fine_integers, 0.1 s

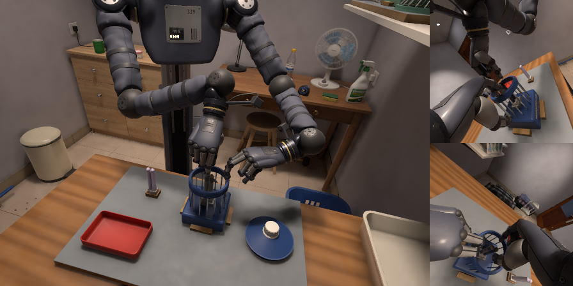R 548 -11 201, 0 0 -100, 84 -55 0, 17, tips 15 24 125, 16 69 126, 6 44 75, -10 40 66, -21 39 59. L 556 71 155, -3 -51 -86, 6 86 -51, 49, tips 15 -16 124, 24 -79 125, 7 -80 125, -10 -41 66, -21 -39 59. Base. Camera 1008 -162 614, -78 27 -57, 29 96 6
54849,-1110,20055,27628,14942,-23,1734,1532,2388,12473,1551,6876,12566,627,4368,7489,-987,4006,6633,-2099,3920,5923,55615,7105,15535,-1092,-30191,8278,4914,1510,-1557,12435,2357,-7918,12499,663,-8024,12518,-979,-4053,6604,-2142,-3890,5917,0,0,0

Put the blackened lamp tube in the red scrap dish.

54982,-1177,18940,27562,15062,-26,752,1532,3088,12474,1551,6276,12566,615,4364,7460,-978,4022,6577,-2066,3919,5906,55614,7172,15055,-1030,-30206,8070,4507,1465,-1598,12436,2355,-7618,12499,665,-7523,12515,-979,-4058,6557,-2120,-3893,5928,17,0,-2
